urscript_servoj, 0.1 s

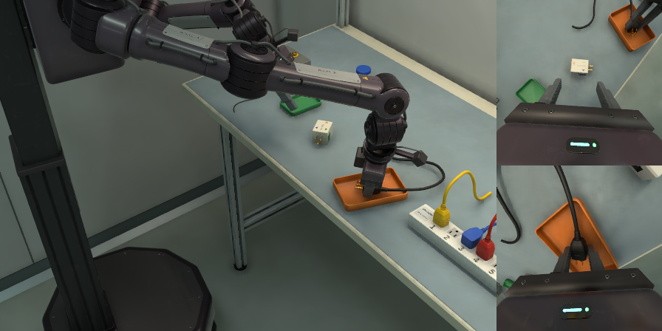R joints 71 39 -90 26 -73 19 -64, 571 -433 25, 3 26 -97, -61 -76 -22, 32. L joints 36 0 -47 83 -52 -62 -118, 524 -152 117, 40 -38 -83, -69 -73 0, 68. Torso joints 814. Camera -77 -1441 1060, 26 73 -63, 92 -38 -6
servoj([1.2396, 0.6812, -1.5648, 0.4599, -1.2671, 0.3272, -1.1208]) # right
rq_move(181) # right
servoj([0.6246, -0.0047, -0.8257, 1.4467, -0.9151, -1.0882, -2.0579]) # left
rq_move(97) # left
set_torso([0.814])

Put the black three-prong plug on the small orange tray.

servoj([1.2468, 0.6736, -1.5924, 0.4516, -1.2630, 0.3495, -1.1137]) # right
rq_move(255) # right
servoj([0.6250, -0.0089, -0.8198, 1.4460, -0.9228, -1.0922, -2.0558]) # left
set_torso([0.812])
